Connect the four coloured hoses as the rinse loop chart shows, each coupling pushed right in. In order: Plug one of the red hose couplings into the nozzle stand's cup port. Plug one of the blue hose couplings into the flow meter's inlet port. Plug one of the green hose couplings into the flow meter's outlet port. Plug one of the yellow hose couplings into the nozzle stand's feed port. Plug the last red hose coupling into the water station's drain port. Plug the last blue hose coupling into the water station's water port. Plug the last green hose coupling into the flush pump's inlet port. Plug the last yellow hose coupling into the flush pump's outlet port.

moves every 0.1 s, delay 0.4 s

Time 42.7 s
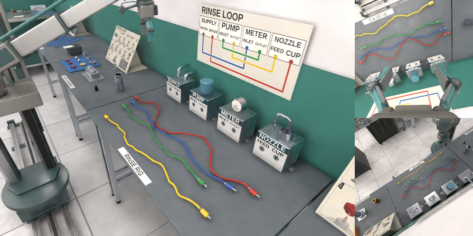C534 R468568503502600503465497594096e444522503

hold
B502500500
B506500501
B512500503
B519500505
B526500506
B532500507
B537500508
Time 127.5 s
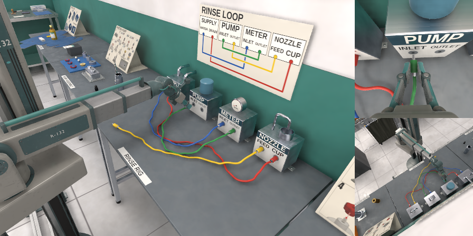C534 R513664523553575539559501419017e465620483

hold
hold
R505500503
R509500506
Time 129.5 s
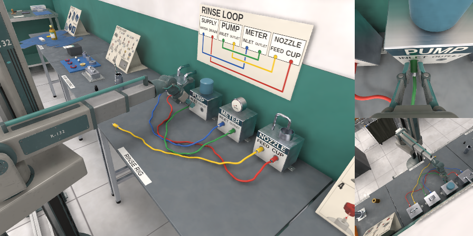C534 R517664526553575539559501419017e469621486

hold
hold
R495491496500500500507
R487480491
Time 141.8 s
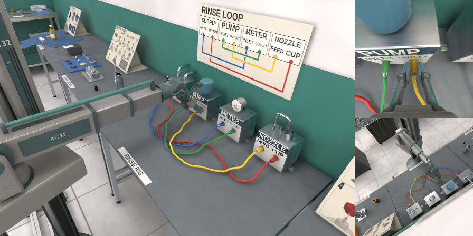C534 R527664512552577538559500419020e478620475

hold
R495490496500500500530
R489479492
R480465485
R474457481
R469453478
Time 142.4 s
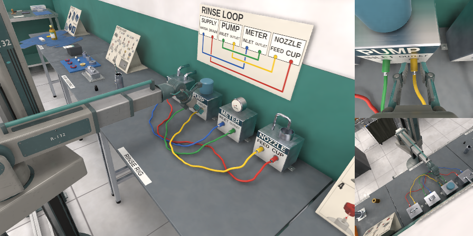C534 R527664512552577538559500419031e478620474

R468454477
R470460479
R475468482
R482477487
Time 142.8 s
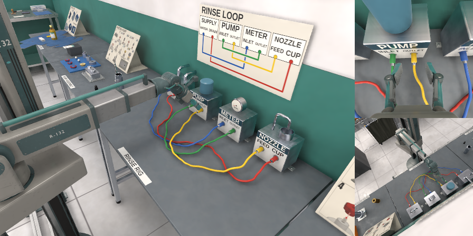C534 R520652507552577538559500419061e472611470

R488485491
R493491495
R496495497
R498497498
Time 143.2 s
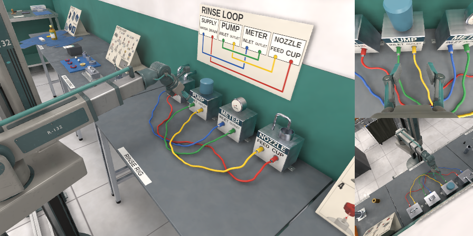C534 R509638499552577538559500419061e462599463

hold
hold
hold
hold
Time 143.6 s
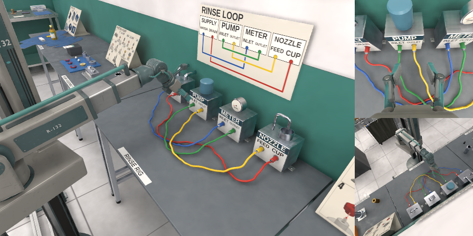C534 R507635497552577538559500419061e458595460

hold
hold
hold
hold
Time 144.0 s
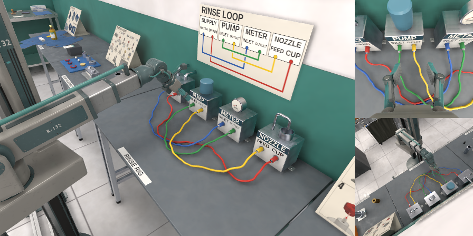C534 R507634497552577538559500419061e458595460

hold
hold
hold
hold
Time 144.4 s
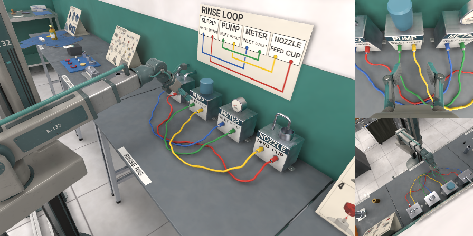C534 R507634497552577538559500419061e458595460

done
